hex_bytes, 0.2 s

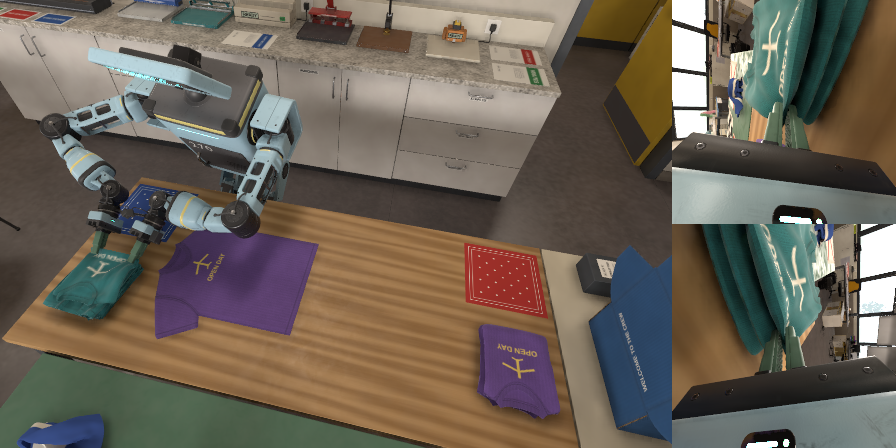R -759 1006 762, -11 45 -88, -13 -89 -44, 6. L -628 1005 729, -37 46 -80, 12 88 45, 6. Base. Camera 1865, 3 74 67, 100 -4 0

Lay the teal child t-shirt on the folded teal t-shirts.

7FA7E57E1800800800FFF8028147E1800800800FEE800800800
